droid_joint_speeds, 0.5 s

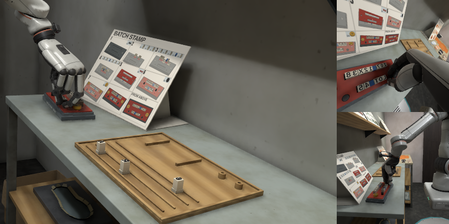R joints -29 -6 129 -58 69 86, 465 98 50, -4 7 -100, 58 -81 -8, 9, tips 20 50 176, 34 80 177, 9 79 176, -14 61 80, -31 59 72. Torso joints 365. Base. Camera 15 -1037 388, 58 76 -27, 81 -58 12

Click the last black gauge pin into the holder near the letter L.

[0.00, -0.03, -0.02, 0.00, 0.05, -0.05, 0.89, 0.000, 0.003, 0.002, -0.001, 0.004, 0.001, 0.001, 0.005, 0.003, 0.000, 0.000, 0.000, 0.000, 0.000, 0.000, 0.000, 0.000, 0.000, 0.000]
